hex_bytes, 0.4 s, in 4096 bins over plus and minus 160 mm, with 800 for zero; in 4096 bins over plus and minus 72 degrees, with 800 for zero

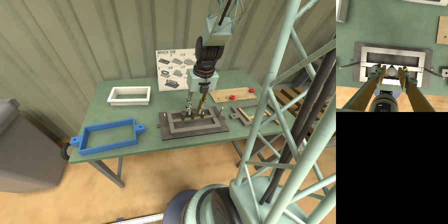R 154 529 496, 0 100 0, 99 0 11, 47. Base. Head -11 48. Camera 648, 0 74 67, 100 0 0

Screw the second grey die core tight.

8017FC7FF8067FE411BC3800800800800800
